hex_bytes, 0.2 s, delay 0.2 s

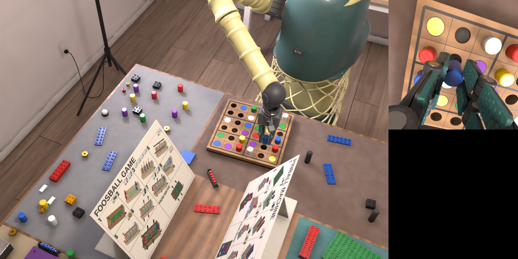R 278 1278 1069, 1 100 -1, -94 1 35, 22. Base. Camera 1373, 0 76 65, 100 1 0

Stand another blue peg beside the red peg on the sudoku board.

80F80588B800800800DB6800800800
